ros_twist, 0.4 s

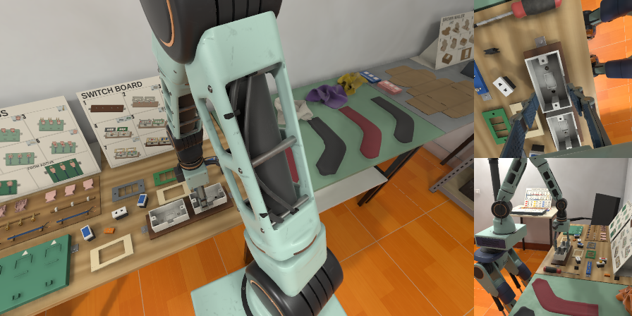R 374 80 70, 0 0 -100, -100 -4 0, 62. Base. Camera -8 106 687, 60 -25 -76, -38 -93 0

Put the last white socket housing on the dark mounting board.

twist: {linear: {x: 0.000, y: 0.000, z: -0.006}, angular: {x: 0.00, y: 0.00, z: 0.00}}
gripper: {position: 0.052}
cmd_vel: {linear: {x: 0.000, y: 0.000}, angular: {z: 0.000}}
